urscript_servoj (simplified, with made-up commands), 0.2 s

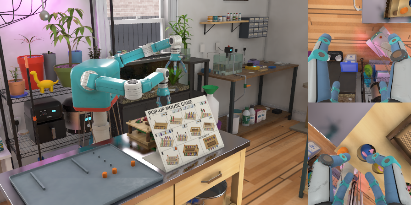R joints 76 45 -60 97 -95 96 20, 476 -158 1047, 3 2 -100, -70 -71 -4, 44, tips 0 -32 123, 26 0 123, 0 25 122, -27 0 123. L joints 107 29 -70 53 -78 106 -42, 541 94 1226, 0 0 -100, 0 -100 0, 126, tips 0 73 123, 73 0 123, 0 -73 123, -73 0 123. Torso joints 510. Base. Camera 601 -1956 1625, -10 95 -29, 100 10 -2
right: servoj([1.3272, 0.7813, -1.0548, 1.6912, -1.6557, 1.6815, 0.3516])
right: rq_move(167)
right: set_thumb([0.000, -0.032, 0.123])
right: set_index([0.026, 0.000, 0.123])
right: set_middle([0.000, 0.025, 0.122])
right: set_ring([-0.027, 0.000, 0.123])
left: servoj([1.8653, 0.5078, -1.2178, 0.9220, -1.3623, 1.8489, -0.7252])
left: rq_move(0)
left: set_thumb([0.000, 0.073, 0.123])
left: set_index([0.073, 0.000, 0.123])
left: set_middle([0.000, -0.073, 0.123])
left: set_ring([-0.073, 0.000, 0.123])
set_torso([0.510])
set_base([0.000, 0.000, 0.0000])

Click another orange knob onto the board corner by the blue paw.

right: servoj([1.2710, 0.9291, -1.0178, 1.8279, -1.6156, 1.6897, 0.3940])
right: rq_move(145)
right: set_thumb([0.000, -0.034, 0.123])
right: set_index([0.033, 0.000, 0.123])
right: set_middle([0.000, 0.033, 0.122])
right: set_ring([-0.034, 0.000, 0.122])
left: servoj([1.8649, 0.5089, -1.2177, 0.9236, -1.3623, 1.8486, -0.7250])
set_base([0.000, 0.000, 0.0002])
